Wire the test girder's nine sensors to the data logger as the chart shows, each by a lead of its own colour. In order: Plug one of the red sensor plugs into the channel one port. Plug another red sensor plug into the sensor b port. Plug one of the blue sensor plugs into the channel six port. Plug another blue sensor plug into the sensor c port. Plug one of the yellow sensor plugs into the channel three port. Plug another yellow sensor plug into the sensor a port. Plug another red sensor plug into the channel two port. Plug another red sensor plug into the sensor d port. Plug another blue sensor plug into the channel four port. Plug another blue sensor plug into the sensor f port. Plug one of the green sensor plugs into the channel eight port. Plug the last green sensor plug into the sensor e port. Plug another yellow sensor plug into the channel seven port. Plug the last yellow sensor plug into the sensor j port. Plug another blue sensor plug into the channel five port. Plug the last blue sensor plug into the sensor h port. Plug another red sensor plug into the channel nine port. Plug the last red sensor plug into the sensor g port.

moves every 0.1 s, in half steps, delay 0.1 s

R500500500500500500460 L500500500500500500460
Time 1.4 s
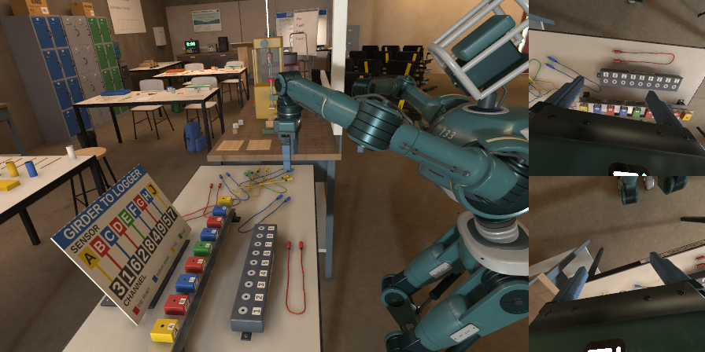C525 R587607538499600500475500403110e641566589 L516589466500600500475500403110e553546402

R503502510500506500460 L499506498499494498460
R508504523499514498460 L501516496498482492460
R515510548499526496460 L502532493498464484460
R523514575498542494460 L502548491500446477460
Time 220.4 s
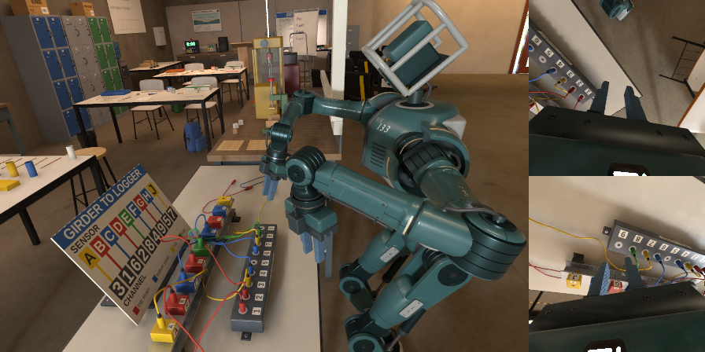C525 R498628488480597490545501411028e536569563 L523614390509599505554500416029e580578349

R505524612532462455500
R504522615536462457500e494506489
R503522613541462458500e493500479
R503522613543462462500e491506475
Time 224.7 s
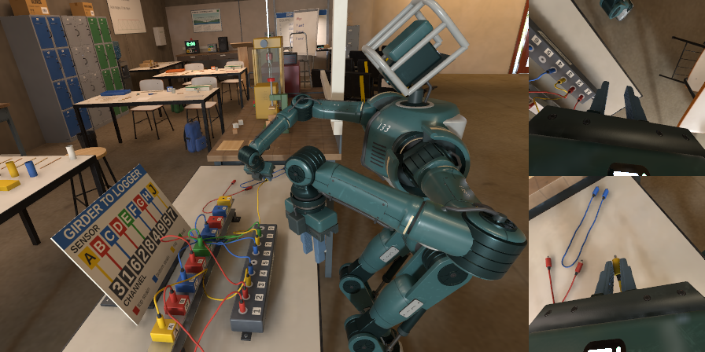C525 R497643553528574562591500458012e536574564 L523614390509599505554500416029e580578349

R450454446458546530500
R448460447458548536500
R448460447461548540500
R448458447466546543500
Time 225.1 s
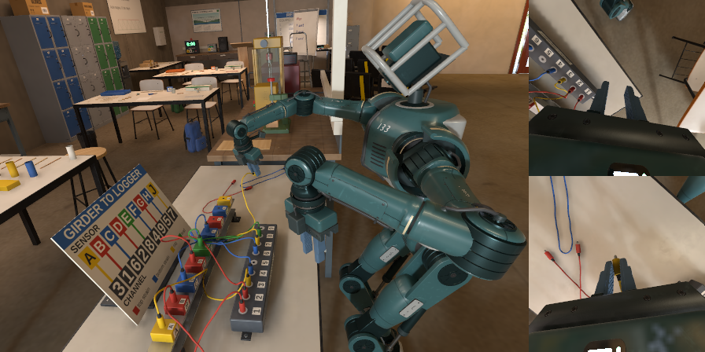C525 R485631540522595521568500427012e537570566 L522614390509599505554500416029e580578349

R446458445470546546500e516478530
R446458445474546548500e518476528
R446458445479546551500e515478522
R444458445481546553500e512476513
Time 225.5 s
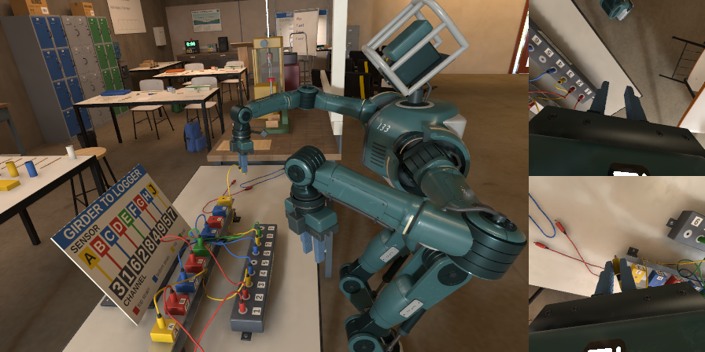C525 R475622529494600498542501409012e540565572 L522614390509599505554500416029e580578349

R444460445487546554500
R444466445493548555500
R449498448497544551500
R458548459500534542500
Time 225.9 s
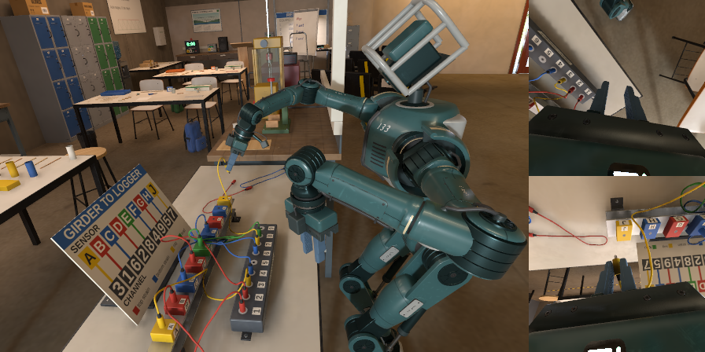C525 R461613515450586500502501400012e541560571 L523614390509599505554500416029e580578349

R472580476500522528500
R488582489500510512500e485532478
R500562498e490524487
R502532502
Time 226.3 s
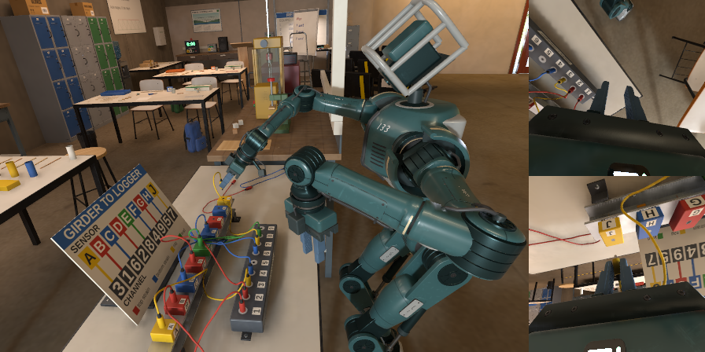C525 R456629511436577507488500401012e537565563 L522614390509599505554500416029e580578349

R502514502
R500504500
hold
R500500500
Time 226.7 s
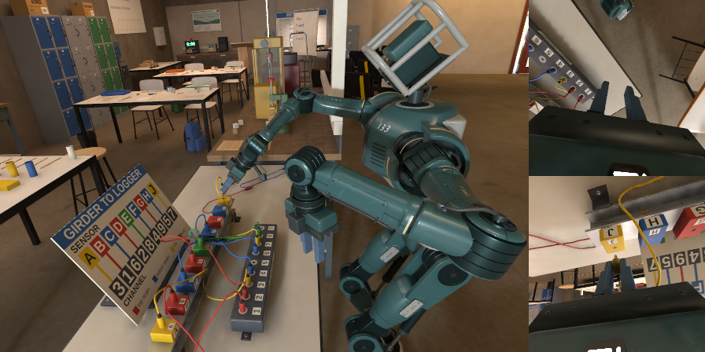C525 R456631511437577508488500401012e536567563 L523614390509599505554500416029e580578349

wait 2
R498512498
R496520499
R498518498
R500514500
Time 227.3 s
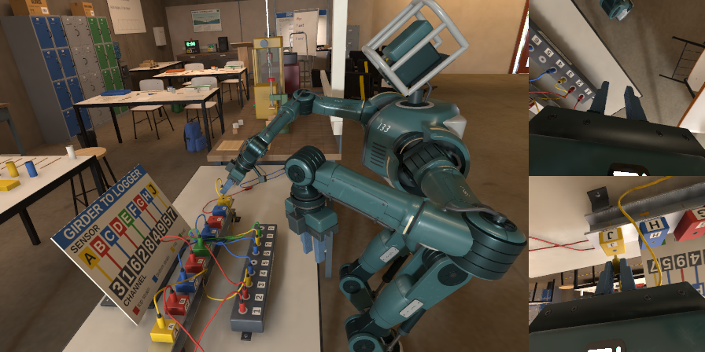C525 R456634511437577508488500401012e536568562 L523614390509599505554500416029e580578349

R500514500
R500516500
R502522500
R502530500
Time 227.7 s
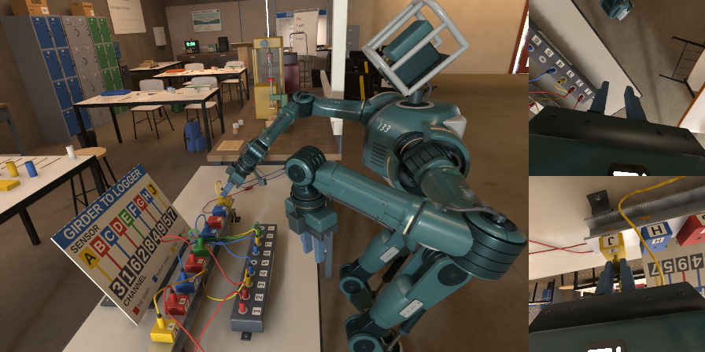C525 R456636511436577508488500401012e535570562 L523614390509599505554500416029e580578349

R504534499
R504536501
R504530499
hold
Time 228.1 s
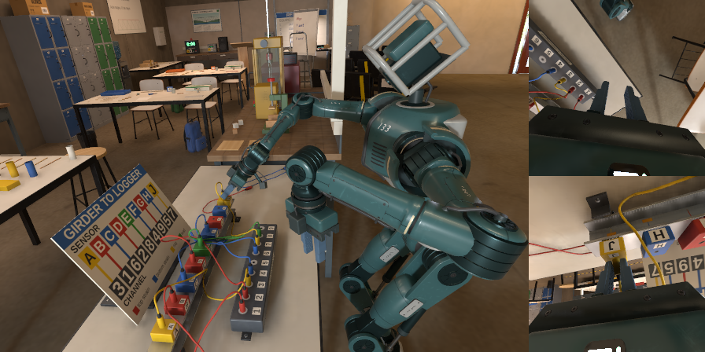C525 R456638511435575508488500401012e535572562 L523614390509599505554500416029e580578349

hold
R502520500
R500510500
R500504498e499492494
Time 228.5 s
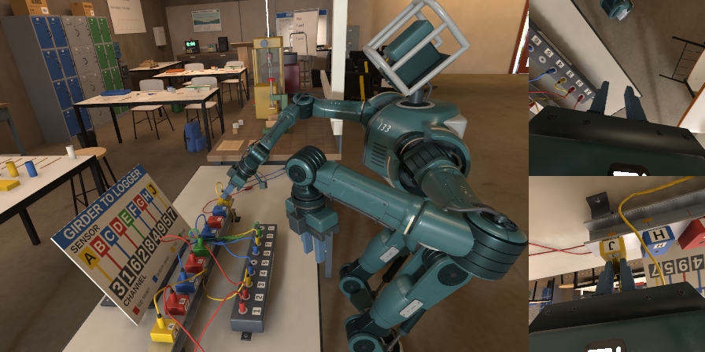C525 R456638511435576508488500401012e535572562 L523614390509599505554500416029e580578349

R500500498
R500498498
R500498498500500500500
hold
hold
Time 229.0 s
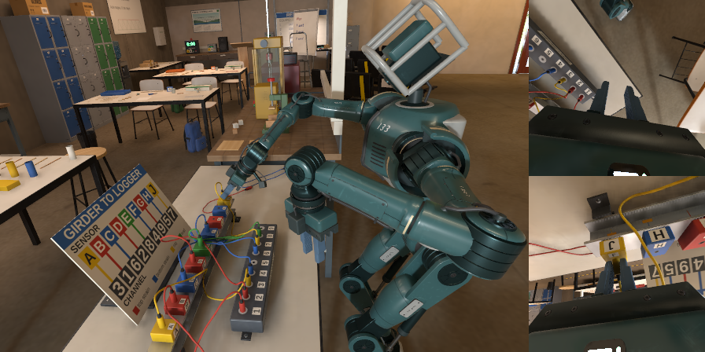C525 R456638511437577508488500401012e535571562 L522614390509599505554500416029e580578349

R500498500500500500516
hold
hold
R500502500
hold
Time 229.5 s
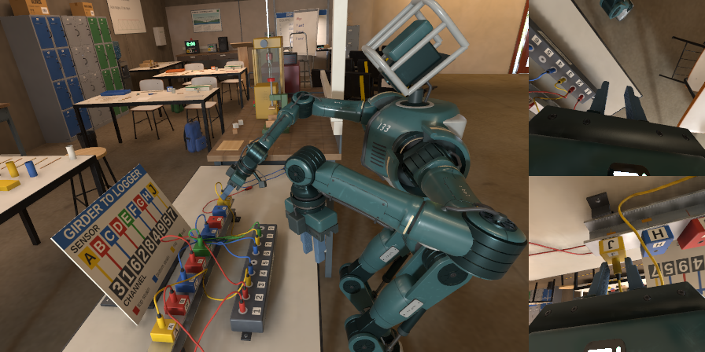C525 R456638510436577508488500401028e535570561 L523614390509599505554500416029e580578349

hold
R506492499
R516476498
R526446498
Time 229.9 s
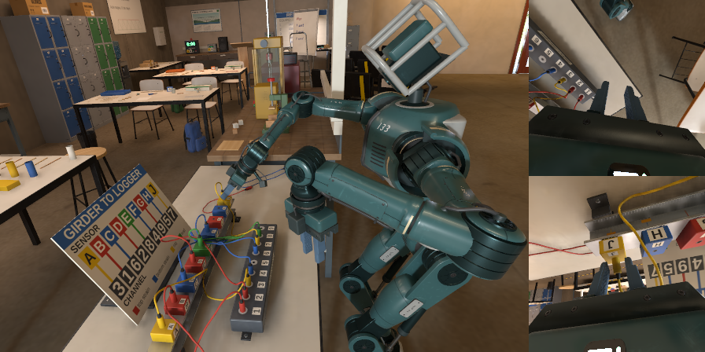C525 R457636510437577508488500401028e535570562 L522614390509599505554500416029e580578349

R536414497
R539398507499496496500e529436532
R536402529498492488500
R538436559499488476500
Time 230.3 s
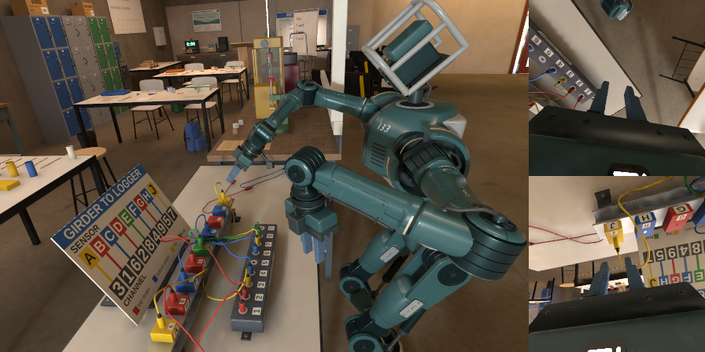C525 R464621510437577507489500401028e540560567 L523614390509599505554500416029e580578349

R546486589499484464500
R553520606498480458500
R555534610500478456500e542524571
R557538607502476455500e538520555
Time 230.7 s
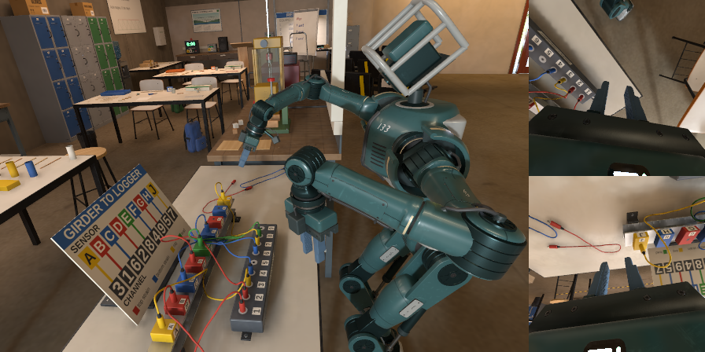C525 R473614528456590500501500400028e549558583 L523614390509599505554500416029e580578349

R557538607504478457500e532520544
R557538609506478457500e525522535
R555536610508478456500e520520526
R555536610510478458500e510520517
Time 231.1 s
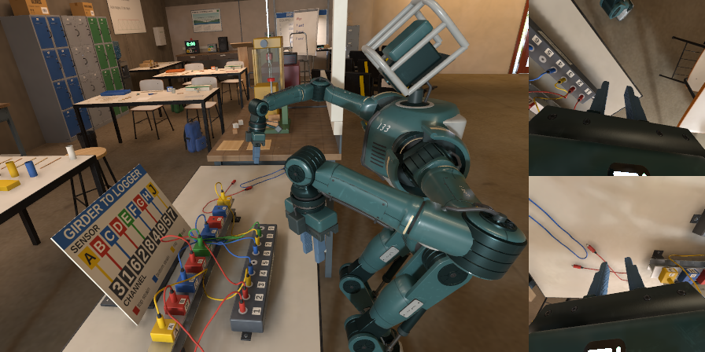C525 R487623555491600498520500402028e556563593 L522614390509599505554500416029e580578349

R555536610512478458500e508516511
R555534610514478458500e503514506
R555534608515480460500e501516504
R555536608517480461500e498516502
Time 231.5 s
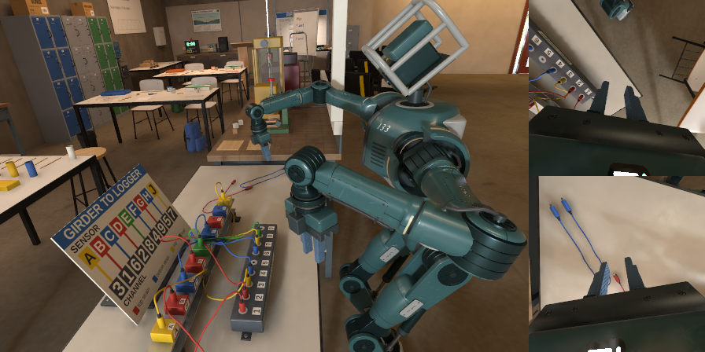C525 R499631578521597508537500407028e559566596 L523614390509599505554500416029e580578349

R553534610519478461500
R553540606519478463500
R550552600522480467500
R541562579519484473500
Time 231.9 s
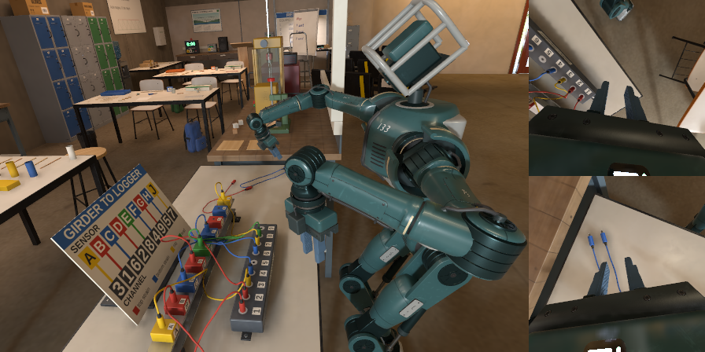C525 R511639602545586526551499414028e558571597 L523614390509599505554500416029e580578349

R527566549510490485500
R515554522505494495500e494522497
R507530507
R502512502
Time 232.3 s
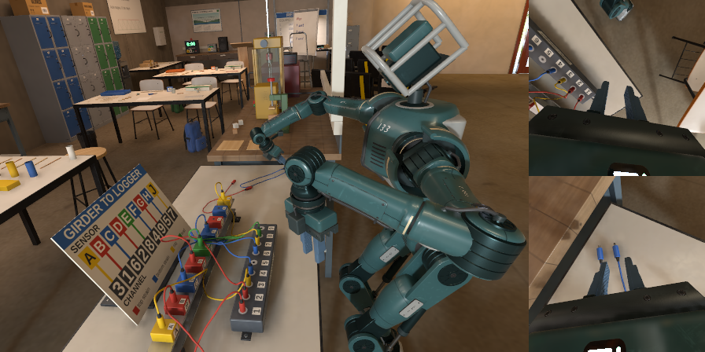C525 R516652611551579535557500418028e557578597 L523614390509599505554500416029e580578349

hold
hold
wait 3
R507506505
R514514510
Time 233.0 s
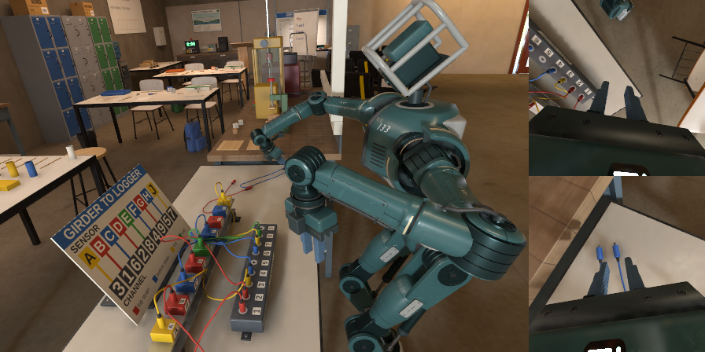C525 R516653611551579535557500418028e557578597 L523614390509599505554500416029e580578349

R525526519500498500500
R533536522
R531540522500498500500
R522538515e514524510
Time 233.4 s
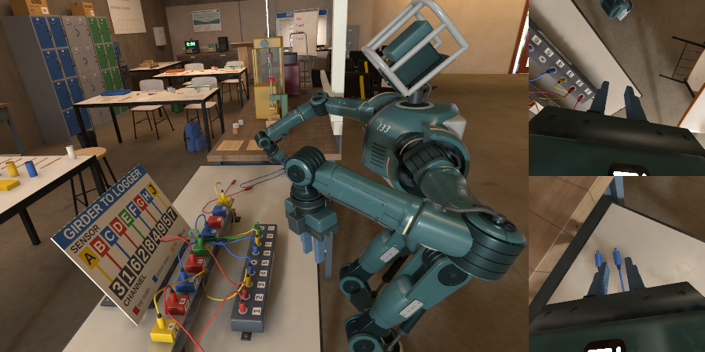C525 R521658615550579535557500418028e560580600 L522614390509599505554500416029e580578349

R513528508e509522507
R505520505
R500512502
hold
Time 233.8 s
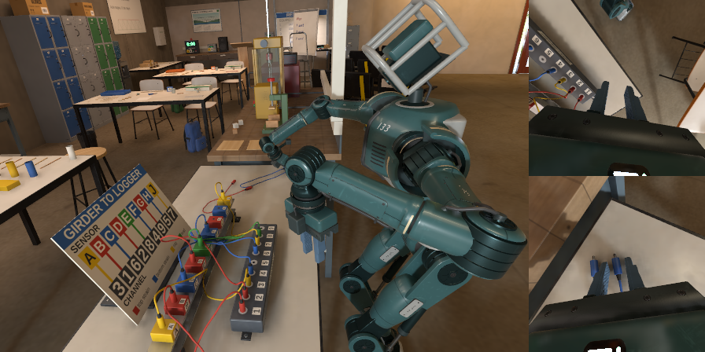C525 R525664617550579536558500418028e562584601 L523614390509599505554500416029e580578349

R500508500
hold
hold
R500508500498498500472
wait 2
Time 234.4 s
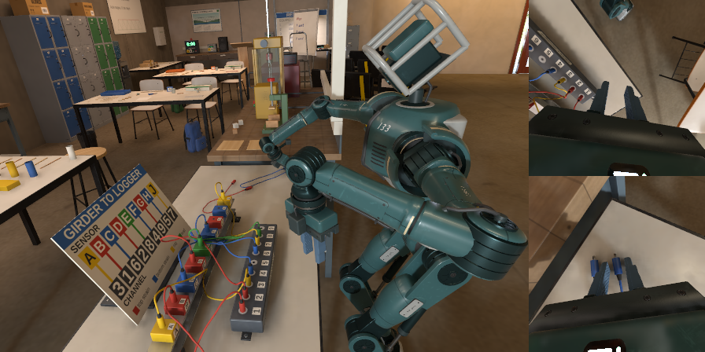C525 R524664617550579536558500419023e562584601 L523614390509599505554500416029e580578349

hold
hold
hold
R502498498
R499480496
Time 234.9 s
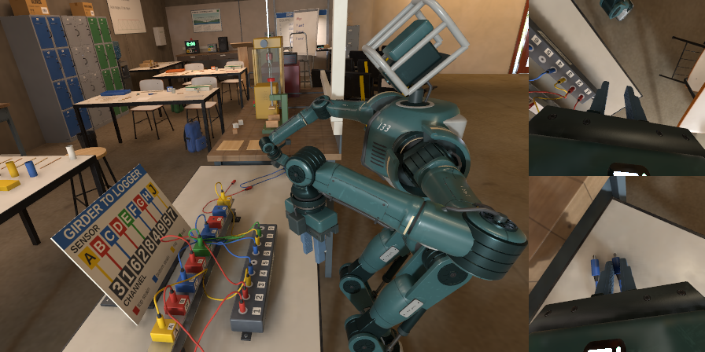C525 R524664617550579536558500419012e562584601 L523614390509599505554500416029e580578349

R494446489498502502500
R488414473497502505500
R488408445491502511500
R493424416486502518500e528460516
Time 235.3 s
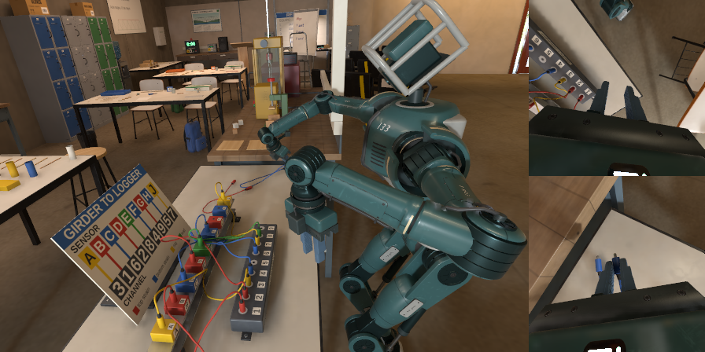C525 R523651613547581534558500418012e565579603 L523614390509599505554500416029e580578349

R496448396481504525500e530470516
R496468383478506529500e528482514
R497478377478506531500e526486513
R497482375478504531500
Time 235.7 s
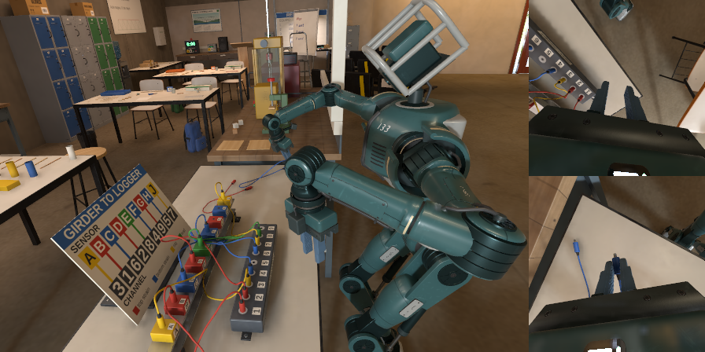C525 R522640589531593521556501417012e572572607 L523614390509599505554500416029e580578349

R497482375478504533500
R499484375476506534500
R497484375476506534500
R497484375478504533500e491492495
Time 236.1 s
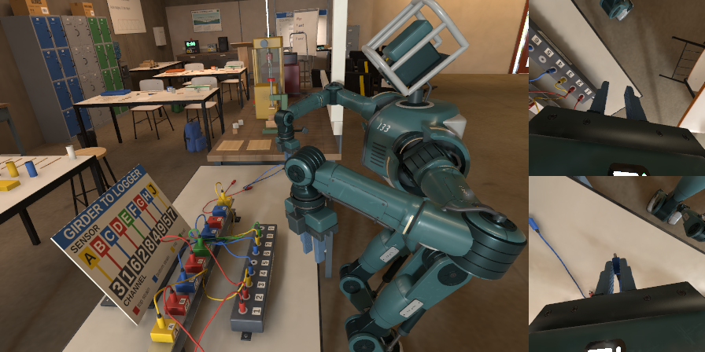C525 R522636566510599507553501415012e575571608 L522614390509599505554500416029e580578349

R497482373478504533500e483488490
R497482373478504533500e469490480
R497482373478504533500e460492475
R497482373478504533500e449494465
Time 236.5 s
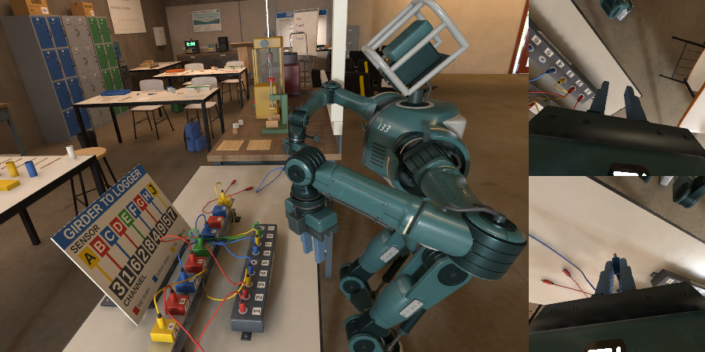C525 R521632535481598491550501413012e571569606 L523614390509599505554500416029e580578349

R493482374478504533500e439496456
R489482372480504533500e427494441
R483484373482504531500
R473486375484502528500
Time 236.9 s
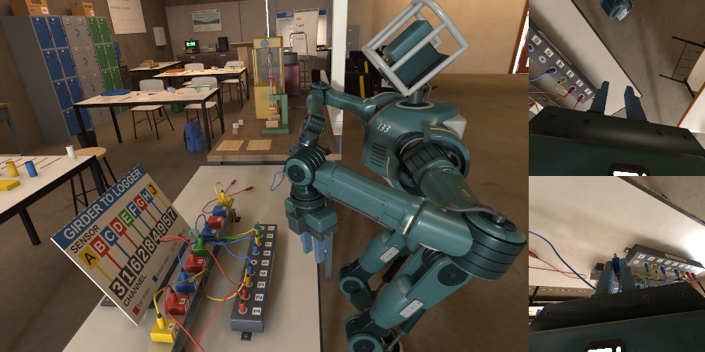C525 R520628508458588479547501411012e557567596 L523614390509599505554500416029e580578349

R461488378487502524500
R451490379489504520500e433506392
R444492383490504517500
R438492387492504515500
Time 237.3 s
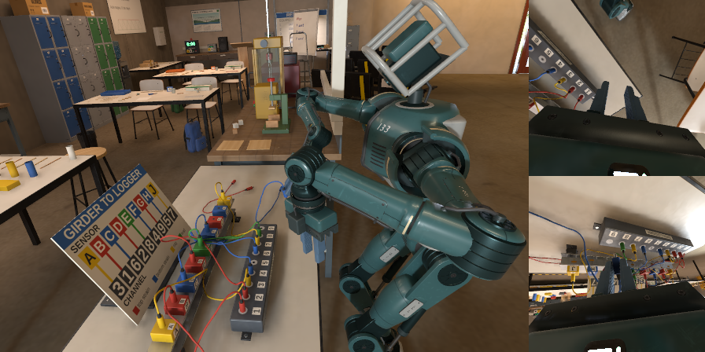C525 R512625485444579473544500410012e541569574 L522614390509599505554500416029e579578349

R436494390492504515500
R436496390492504515500e475512394
R436502390494502515500
R436512390494502515500
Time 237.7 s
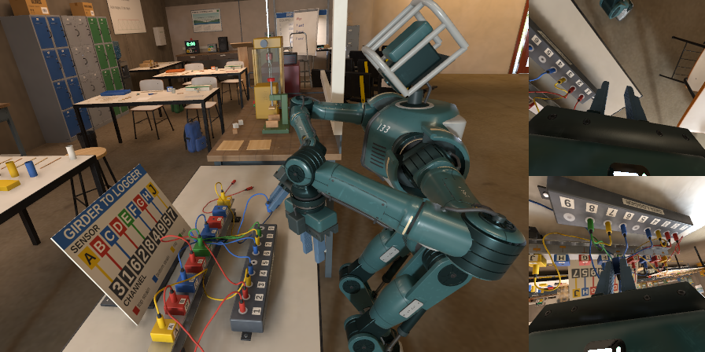C525 R499624460435570471541500409012e533572551 L522614390509599505554500416029e579578349

R444538403494502513500
R457572423495502511500e503556417 Le500498500
R473590451497502506500e508558438
R489586479e508556467
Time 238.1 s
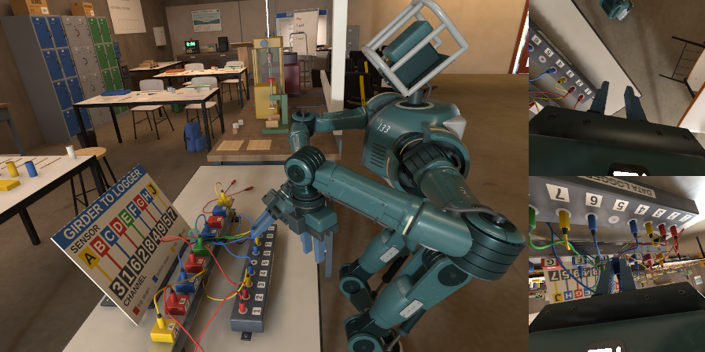C525 R486634438428563470539500408012e532581530 L522614390509599505554500416029e579578349

R497566496e505538491
R500538500
R500514500
hold
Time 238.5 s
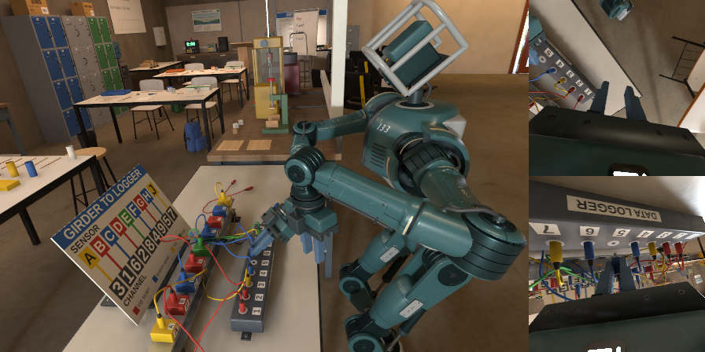C525 R485645437428562469539500408012e533589526 L522614390509599505554500416029e580578349

hold
R500502500
hold
hold
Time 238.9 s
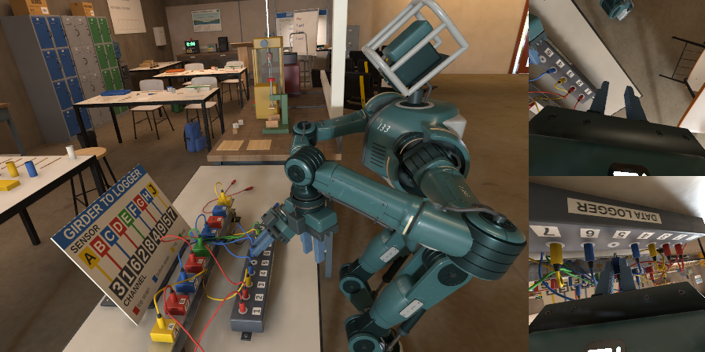C525 R485646437428562469539500408012e533589525 L522614390509599505554500416029e580578349

hold
R500510498
R499520496
R500518498
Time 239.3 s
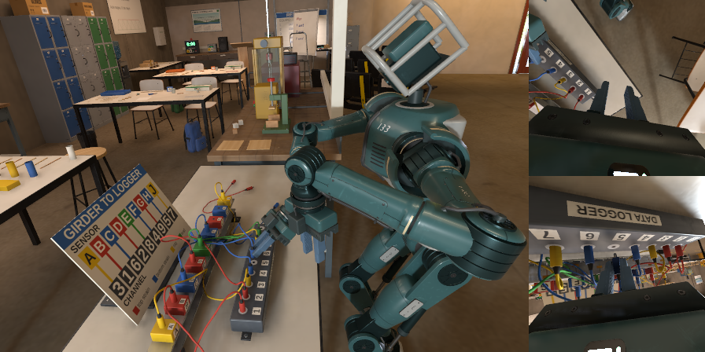C525 R485648437428562469539500408012e533590525 L523614390509599505554500416029e580578349

R498512500
R500512500
R502516500
R502522500
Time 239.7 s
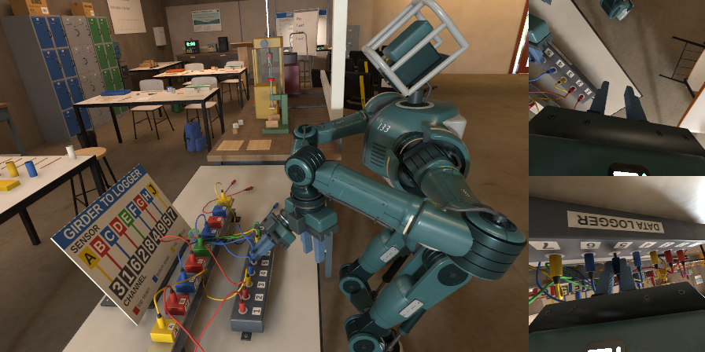C525 R485650437427562470539500408012e534592525 L523614390509599505554500416029e580578349

R502528502500498500500
R504532501
R504534501501500496500
hold
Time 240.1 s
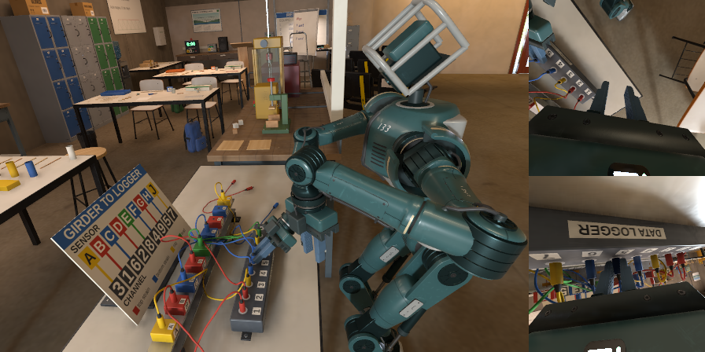C525 R485652437426559468539500408012e534595525 L523614390509599505554500416029e580578349

hold
hold
R502518500e501498492
R500510498e499488496
R500504498e499492496
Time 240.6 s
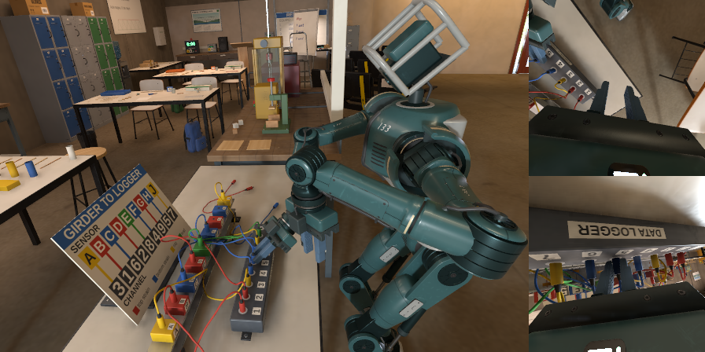C525 R485652437426559469539500408012e534595525 L523614390509599505554500416029e580578349

R500500498
hold
hold
hold
